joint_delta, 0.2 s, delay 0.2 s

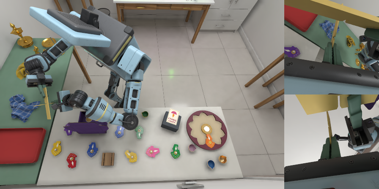R joints 78 26 -39 116 71 -46 -38, 509 21 413, 36 93 -9, -76 24 -60, 2. L joints 78 31 -43 121 63 -66 -135, 507 21 319, 44 -75 -49, -56 -66 50, 2. Torso joints 440. Base. Camera 497 625 1096, -40 -27 -88, -61 79 3

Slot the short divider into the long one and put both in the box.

R459507501537458509553498 L499499499500498502501498 B500500500
